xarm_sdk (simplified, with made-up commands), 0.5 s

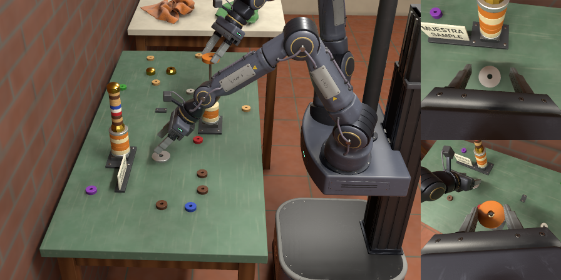R 498 7 1021, 57 32 -76, 49 -87 0, 51. L 644 200 821, 66 0 -75, 0 -100 0, 77. Base. Camera 429 1582 1760, 4 -83 -56, -100 -4 0
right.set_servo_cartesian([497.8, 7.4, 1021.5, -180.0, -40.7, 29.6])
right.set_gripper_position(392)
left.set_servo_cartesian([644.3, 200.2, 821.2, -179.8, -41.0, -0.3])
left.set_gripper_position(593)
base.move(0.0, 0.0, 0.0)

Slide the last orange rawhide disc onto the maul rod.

right.set_servo_cartesian([497.9, 7.2, 978.8, -180.0, -40.7, 29.6])
right.set_gripper_position(315)
